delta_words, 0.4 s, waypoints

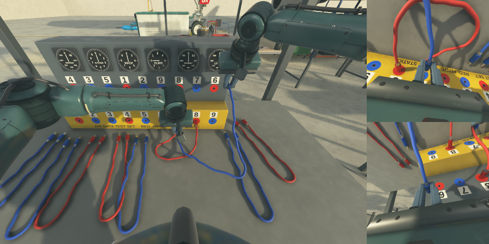R 164 214 473, 1 90 43, -100 0 1, 14. L -24 381 416, 0 91 42, -100 0 1, 14. Base. Head 0 40. Camera 442, 0 64 77, 100 0 0

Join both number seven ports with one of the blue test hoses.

R right 0 close 14 L right 4 down 4 tipaway 0 close 14 B500500500 E499500
